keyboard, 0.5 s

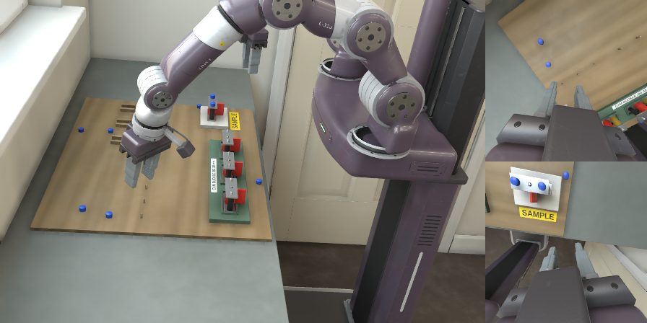R 87 614 1556, 0 100 -1, -38 1 92, 36. L -146 650 979, -16 97 16, 63 -2 77, 36. Base. Camera 759, 5 52 85, 99 -11 0

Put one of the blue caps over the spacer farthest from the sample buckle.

L> a57 f20 s16 k1 q11 l1
